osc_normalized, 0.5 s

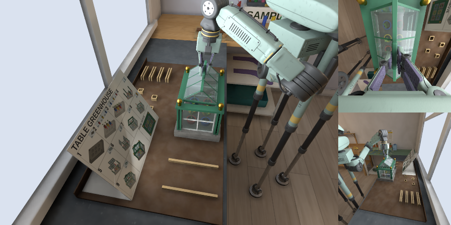R 575 -2 280, 2 -4 -100, 86 -50 4, 12. Base. Camera 939 649 750, -22 -69 -69, -95 33 -2

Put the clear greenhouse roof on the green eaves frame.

[0.000, 0.028, -0.024, 0.026, 0.004, -0.001, 1.00, 0.000, 0.000, 0.000]
